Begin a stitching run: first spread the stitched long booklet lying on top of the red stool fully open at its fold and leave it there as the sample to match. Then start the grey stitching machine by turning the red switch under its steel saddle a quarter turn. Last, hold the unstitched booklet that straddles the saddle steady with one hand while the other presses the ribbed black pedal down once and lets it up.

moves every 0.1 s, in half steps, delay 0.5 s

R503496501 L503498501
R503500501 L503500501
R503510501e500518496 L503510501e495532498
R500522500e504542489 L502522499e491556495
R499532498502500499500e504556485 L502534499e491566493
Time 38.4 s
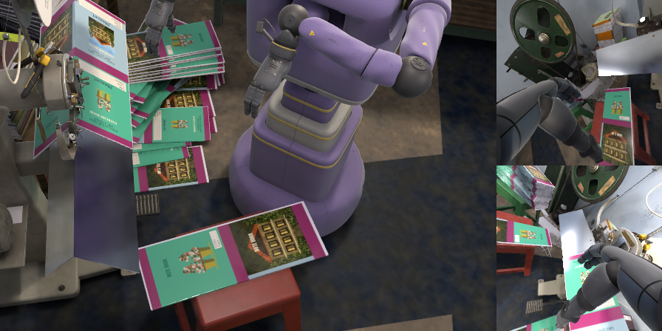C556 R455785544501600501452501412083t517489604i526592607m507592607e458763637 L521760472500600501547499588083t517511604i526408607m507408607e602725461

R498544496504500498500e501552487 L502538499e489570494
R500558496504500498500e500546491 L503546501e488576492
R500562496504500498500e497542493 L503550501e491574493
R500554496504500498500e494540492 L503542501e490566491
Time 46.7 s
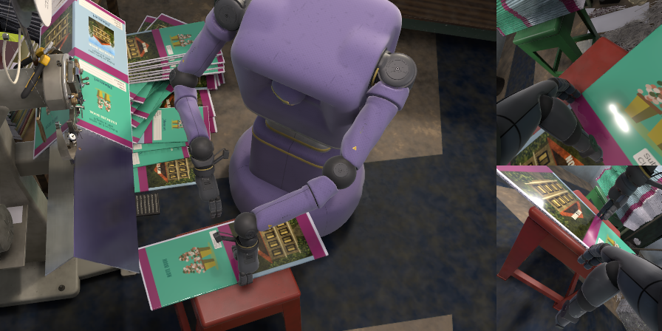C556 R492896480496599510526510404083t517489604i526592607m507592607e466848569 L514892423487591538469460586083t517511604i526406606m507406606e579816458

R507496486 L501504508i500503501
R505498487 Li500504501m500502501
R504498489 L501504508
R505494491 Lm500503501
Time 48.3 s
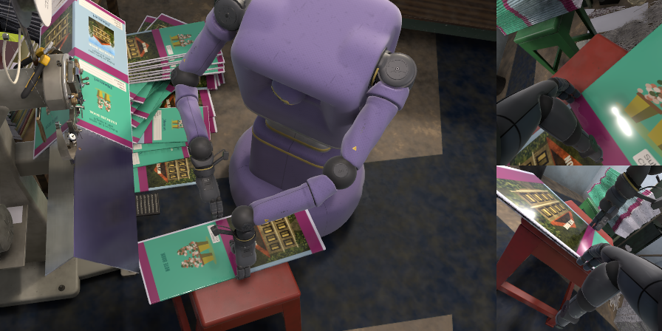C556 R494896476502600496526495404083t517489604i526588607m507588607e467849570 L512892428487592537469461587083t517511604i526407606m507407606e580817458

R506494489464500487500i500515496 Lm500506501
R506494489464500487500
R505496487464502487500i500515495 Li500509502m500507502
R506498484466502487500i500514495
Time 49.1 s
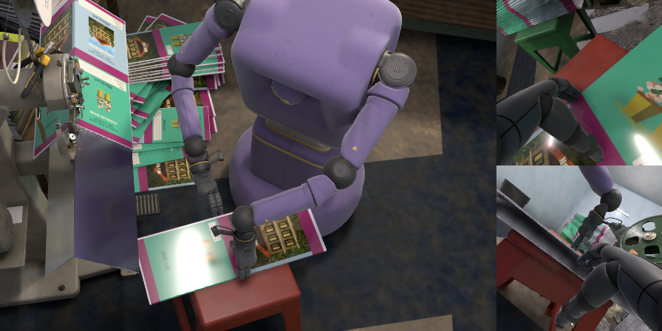C556 R495896474519584449522446419083t517489604i526592606m507592607e463847582 L512892427487592537469461587083t517511604i526407606m507407606e580817458

R507502486474500491500i500504498 Li500503500m500501500
R508498488482500495500i500503499 Li500502500
R506494489490500498500i500502499 L502502506i500501500m500499500
R504490489497500499500 L506494499i500499500e497492497
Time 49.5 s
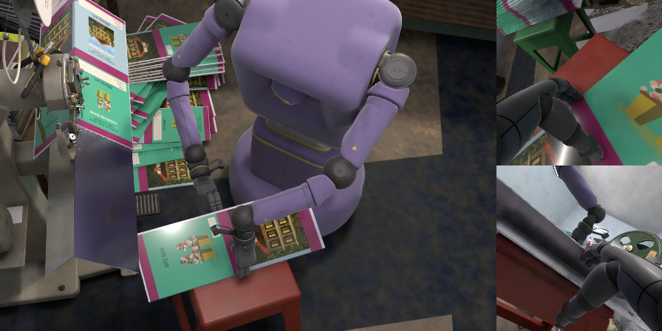C556 R496896470525566430514426435083t517489604i526597605m507597605e459845575 L512892428487592537469461587083t517511604i526411607m507411607e579817458

R505486491503500501500i500502500 L509484492i500497500m500498500
R504480494508500503500i500501500 L510476483m500498500
R503478497511500504500i500501500 L509474485m500498499
Ri500501500 L507482491
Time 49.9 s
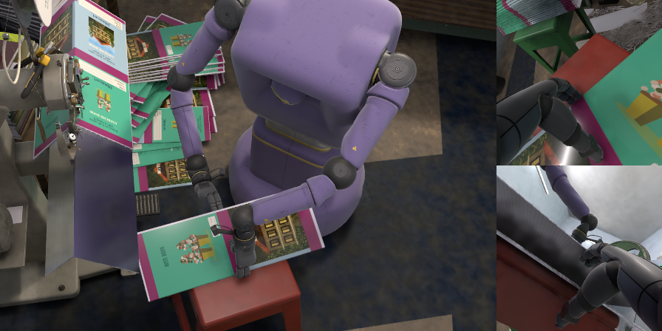C556 R497897467529552420510415448083t517489604i526596605m507596605e464847568 L512892428487592537469461587083t517511604i526411607m507411607e580817458

R502494499i500501500
Ri500501500
Ri500501500
R500494500i500501500 L504496500
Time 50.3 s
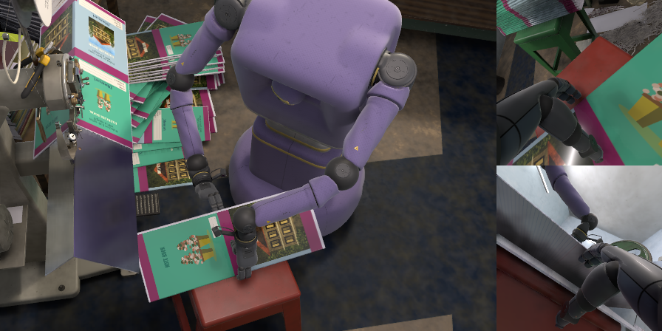C556 R498894465529555422511417446083t517489604i526594606m507594606e463847568 L513889426487591538469459586083t517511604i526409607m507409607e581815456

R499486498505500502500i500501500 L517488495498498501500
R498474496511498504500i500501500 L535478485497494503500
R503468497512498503500i500501500 L554466474493492505500
R504466494511500504500 L568458470493490505500
R505468491506500504500i500500499 L575456483492488508500
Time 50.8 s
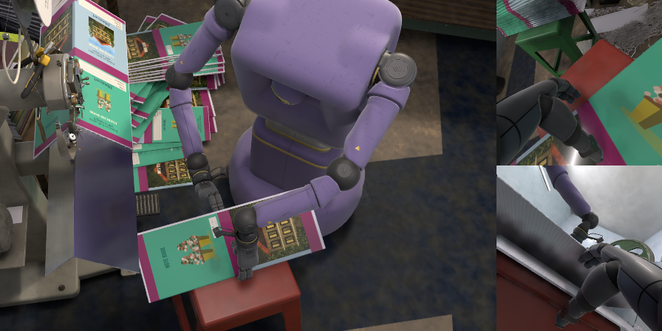C556 R498893465528556423511418444083t517489604i526593606m507593606e462846569 L514888425487591539469459586083t517511604i526408607m507408607e581814456

R505466487 L577456497491488508500e595486472
R508464483503500501500 L580458513490486507500e596486480
R510462483 L581458526490484507500e595488487
R511462480504500500500 L580460533491484508500
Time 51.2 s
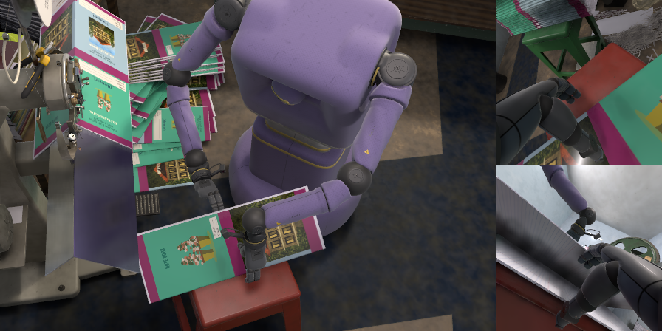C556 R498889464528562426513422439083t517489604i526593607m507593607e460845570 L520884421483592535467461586083t517511604i526408607m507408607e591813451

R510462478505500502500 L578460534489484509500
R510462474 L581458535489484509500
R511462471503500501500i500502500 L581458535489484509500
R513460466504500500500 L579460536488486507500
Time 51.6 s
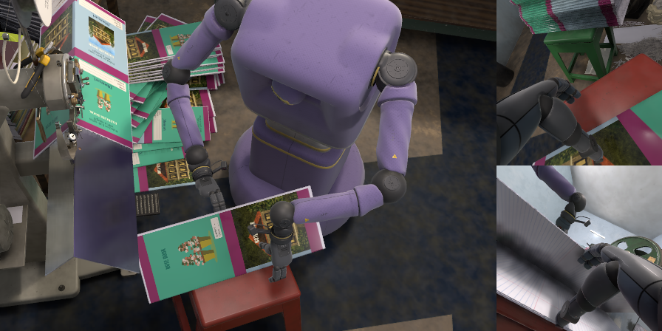C556 R499882461527565429515424437083t517489604i526592606m507592606e460845571 L536874418475593526460466585083t517511604i526408607m507408607e612810444

R516462462505500502500 L578460534488486507500
R518464457506500504500 L580460533489484509500e577474526
R519464454508500503500 L580460533489484509500e574468529
R520468450508502503500e542506447 L577458532489484509500
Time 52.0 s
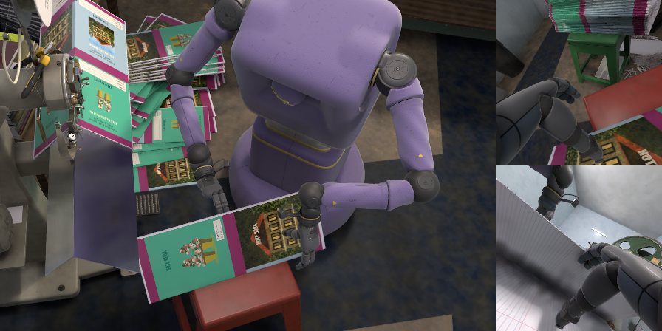C556 R501875456526567431516426434083t517489604i526592606m507592606e463847570 L554865424466593513452471583083t517511604i526408607m507408607e634808445

R519472448508502503500e541502443 L573462532491484508500t500496501i500504500m500504500
R520478450505500502500e532494443 L556474528492486506500t500491502i500506501m500503500
R519484453505500502500 L532490523492490506500t500497501i500503500m500503500
R515490463505500502500 L499510518494494502500
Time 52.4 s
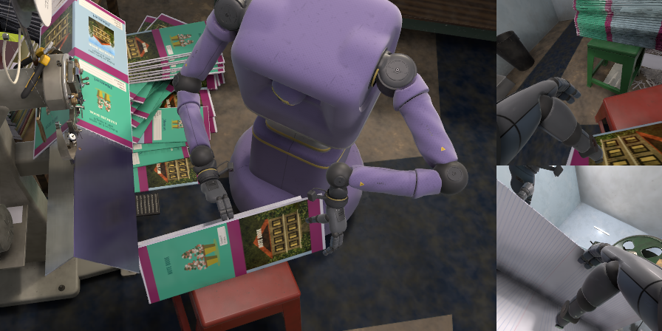C556 R504867447525570434517429431083t517489604i526592607m507592607e470850563 L571857430459591499444475579083t517511604i526408607m507408607e652804450

R511492476 L472530512t499502500
R506496489 L456538508
R503496497500500500500 L454538509
L459532507
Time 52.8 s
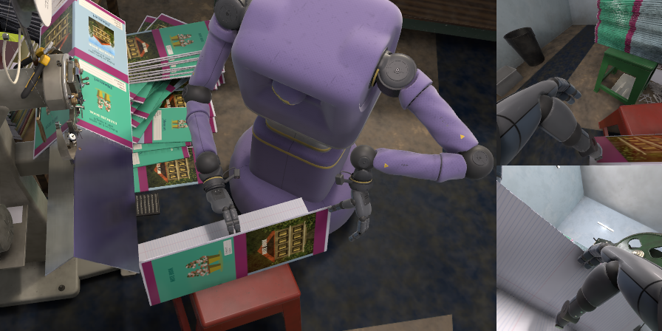C556 R508862436524574438518433428083t517489604i526592607m507592607e478850552 L586849436454588487437478574080t517507605i526411607m507411607e666797457

R499496503 L467526505
L480516504
L491506504
L497500503
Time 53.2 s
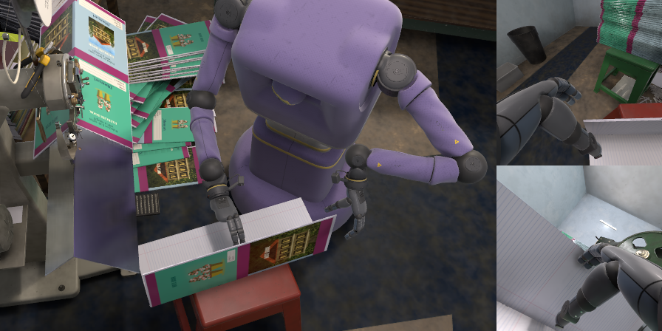C556 R511861430523576439519436426083t517489604i526592607m507592607e481848545 L582854439453587483435479573079t517507605i526412607m507412607e661803455

hold
hold
hold
hold
